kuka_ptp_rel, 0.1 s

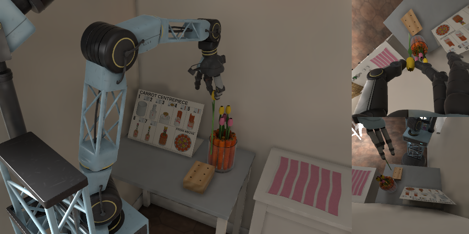R joints 23 6 27 95 -9 69 -61, 664 -12 1230, 19 -8 -98, 39 92 0, 17, tips 0 -21 176, 30 99 175, 0 19 178, -30 95 176. Torso joints 414. Base. Camera -316 -678 1806, 64 57 -51, 68 -74 2

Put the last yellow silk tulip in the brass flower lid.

PTP_REL {A1 0.79, A2 1.53, A3 0.38, A4 -2.95, A5 0.82, A6 1.27, A7 -8.32}
GRIP(2.4)
